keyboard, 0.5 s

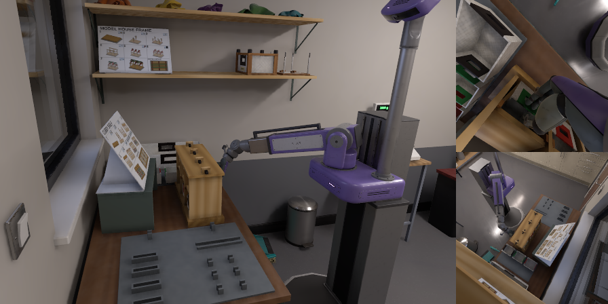R -102 653 1594, -93 19 -32, 18 98 6, 15, tips 15 33 122, 24 62 123, 6 62 123, -9 32 78, -18 32 70. Base. Camera 757, 1 31 95, 100 -3 0

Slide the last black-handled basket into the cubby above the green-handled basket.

> a6 s1 j1 x1
